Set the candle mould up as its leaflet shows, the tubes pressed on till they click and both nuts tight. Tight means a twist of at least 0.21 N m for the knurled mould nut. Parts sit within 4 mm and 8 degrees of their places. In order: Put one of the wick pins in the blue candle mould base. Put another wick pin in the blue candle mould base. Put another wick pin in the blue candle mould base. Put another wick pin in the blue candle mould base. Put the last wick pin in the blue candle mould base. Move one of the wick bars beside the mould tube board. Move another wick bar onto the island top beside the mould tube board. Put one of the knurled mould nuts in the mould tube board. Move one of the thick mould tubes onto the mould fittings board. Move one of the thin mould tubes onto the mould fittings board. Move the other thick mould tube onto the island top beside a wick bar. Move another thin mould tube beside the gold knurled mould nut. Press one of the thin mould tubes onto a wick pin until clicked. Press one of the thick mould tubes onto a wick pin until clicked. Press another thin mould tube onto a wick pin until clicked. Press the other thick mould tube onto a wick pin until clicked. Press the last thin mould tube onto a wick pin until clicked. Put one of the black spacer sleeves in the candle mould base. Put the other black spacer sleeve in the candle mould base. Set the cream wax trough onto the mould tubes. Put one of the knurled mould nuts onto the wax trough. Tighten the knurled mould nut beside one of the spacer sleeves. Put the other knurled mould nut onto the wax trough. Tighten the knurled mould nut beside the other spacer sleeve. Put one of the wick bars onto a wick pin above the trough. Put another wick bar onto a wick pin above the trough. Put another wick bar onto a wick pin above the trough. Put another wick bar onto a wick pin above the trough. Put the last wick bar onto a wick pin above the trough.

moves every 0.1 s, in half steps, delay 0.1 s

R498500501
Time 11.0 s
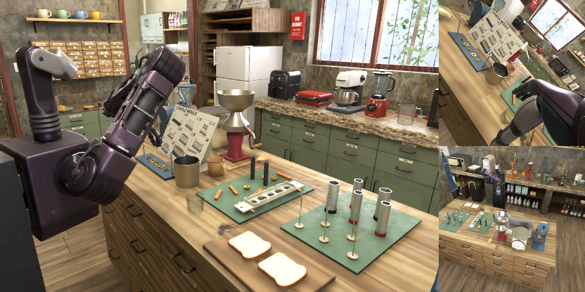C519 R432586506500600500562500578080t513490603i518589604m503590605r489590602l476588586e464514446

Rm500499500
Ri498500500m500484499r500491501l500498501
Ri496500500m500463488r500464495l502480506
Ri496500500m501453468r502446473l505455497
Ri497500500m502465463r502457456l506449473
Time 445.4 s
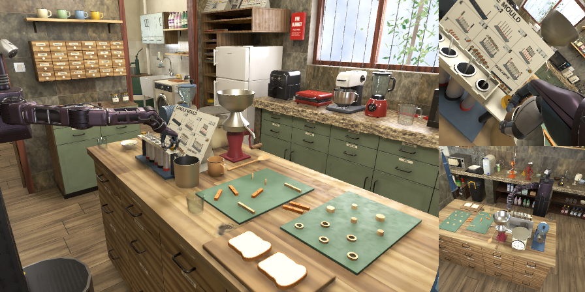C519 R441616588500600501574499567022t512515603i517539597m504561605r492534556l482533550e365568546

R495524552498452502500i502551506m502502500
R495520552500460502500t500501500i503554507
R496516550500468502500i504556508m503507502e505506608
R492514542500476500500t500501500i505559511m502504501e498502610
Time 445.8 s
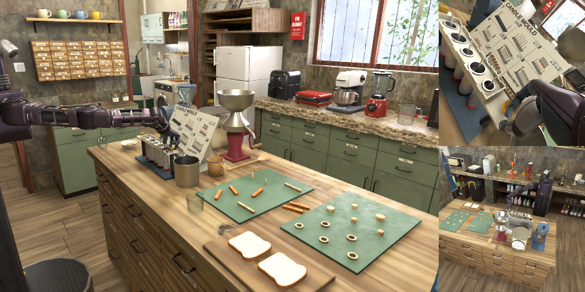C519 R441617591499600501553500585015t513517604i517527592m505561605r492534556l482533550e367570557

R495518518m501501500e498504572
Ri505516499m500499500e499504524
Rt497504500i501485501m499498500
Rt495504500i499478501
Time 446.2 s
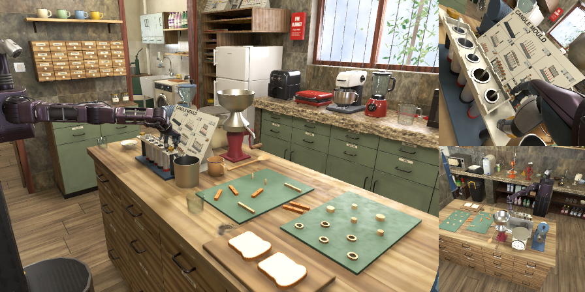C519 R441619596499600500546500589044t517516604i522583605m506562605r492534556l482533550e367571572

Rt494503500i498483500
Rt497506499i498503500m500496499r500500499
Rt499517496i499499500m500492497r500500497l500500498
Rt500527492i499494500m500488496
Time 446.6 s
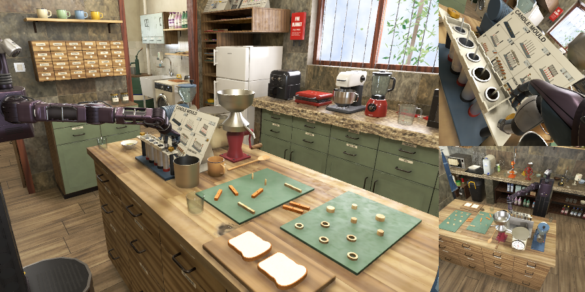C519 R440619596499600500547500589037t516517605i520571606m505561606r492534555l482533550e367571572

Ri499490499m500486495l501500498
Rt498521493i499489499m499484495r500500498l501501498
Ri500489498m499489497r500500498
Rt493473507i501496500m500512504r500500502l500500501
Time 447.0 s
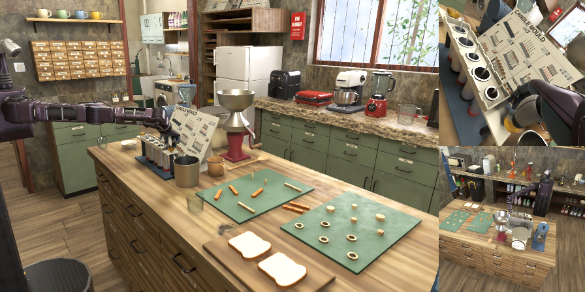C519 R441619595499600500547500588000t518542598i519562605m505547601r492534552l483534547e367571572

Rt492465507r500499503
Rt492461506m501514503l500500502
Rt490469501i502504501r500500502l500500501
Rt494504500i501497500m500495500l500500502
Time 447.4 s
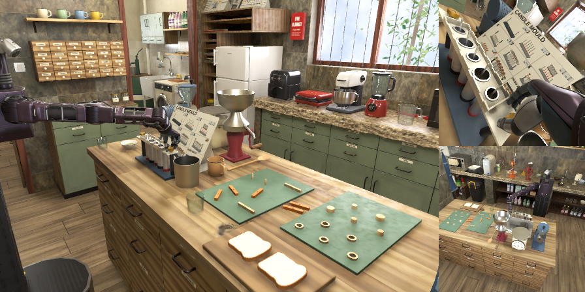C519 R441619595499600500547500588036t514511605i519559605m505561605r492533555l482533549e367571572

R494500502500498500500t501505500m500496500
Rt503499500i500495500m500496500
Rt503495499i500496500m500495500
Ri500496500
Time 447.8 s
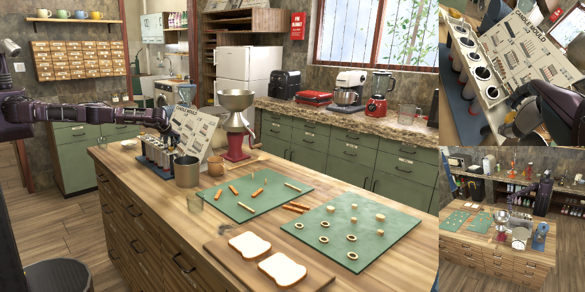C519 R440619595499600500546500589034t512509605i520555605m505557605r492534556l482533550e366571572

Ri500496500m500496500
R496500500t500499500i500496500m500496500
Ri500496500m500496500
Ri500495500m500496500
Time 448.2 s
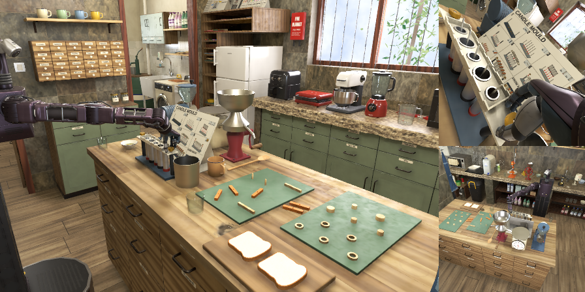C519 R441619595499600500546500589032t513506604i520550605m505551605r492534556l482533550e367571572

Ri500495500m500495500
Ri500495500m500495500
Ri500494500m500495500
Rt500506500i500497500m500499500
